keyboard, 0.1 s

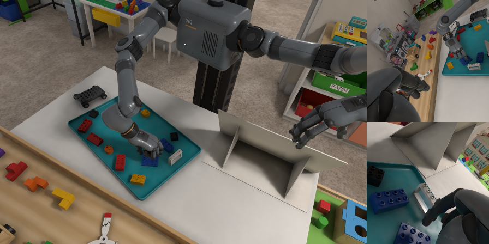R -65 798 578, 3 100 -1, 98 -3 -20, 33, tips 16 13 124, 27 80 125, 6 44 75, -13 40 67. L 371 446 405, 0 100 0, 100 0 4, 96, tips 17 13 122, 29 -106 123, 6 -107 125, -18 -107 121. Base. Camera 1607, 6 72 69, 100 -8 0

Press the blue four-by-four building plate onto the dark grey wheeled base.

R> f6
